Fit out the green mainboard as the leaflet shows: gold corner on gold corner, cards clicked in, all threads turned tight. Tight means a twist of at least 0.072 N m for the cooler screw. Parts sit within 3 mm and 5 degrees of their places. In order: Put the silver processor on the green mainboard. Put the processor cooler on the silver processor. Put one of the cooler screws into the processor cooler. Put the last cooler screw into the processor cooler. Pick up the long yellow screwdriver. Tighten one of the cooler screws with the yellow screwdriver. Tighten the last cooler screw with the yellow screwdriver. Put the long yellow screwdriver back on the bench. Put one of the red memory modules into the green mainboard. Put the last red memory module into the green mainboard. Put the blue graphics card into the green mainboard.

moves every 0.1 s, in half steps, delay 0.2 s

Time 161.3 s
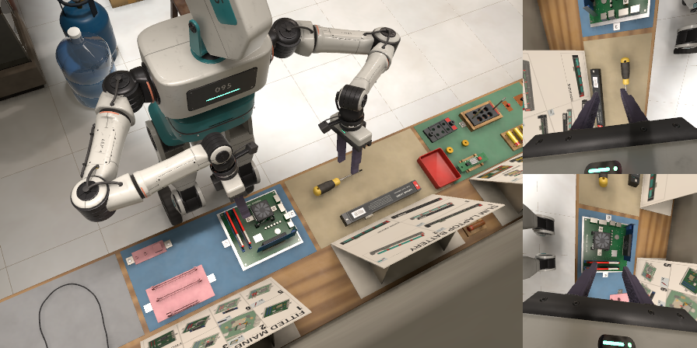C564 R511793362528594480536471411060e425736343 L592793399520594472449534579051e613747482

hold
hold
hold
hold
hold
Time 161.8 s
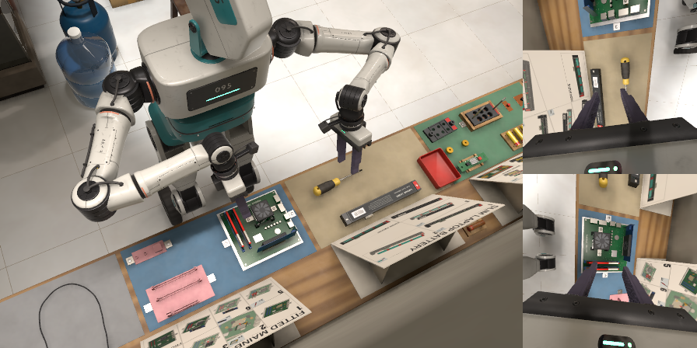C564 R511792362528594480536471411060e425736343 L592793399520594472449534579051e613747482

hold
hold
hold
hold
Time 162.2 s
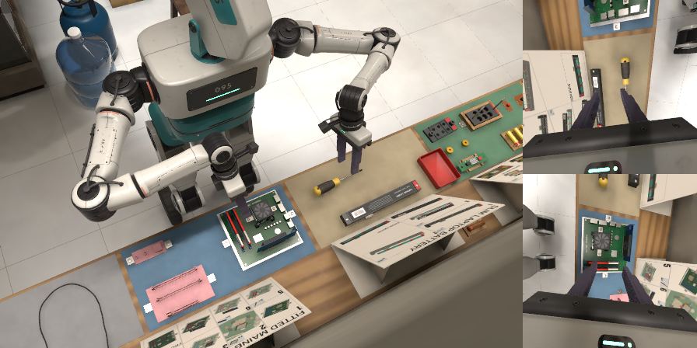C564 R512792362528594480536471411060e425736343 L592793399520594472449534579051e613747482

hold
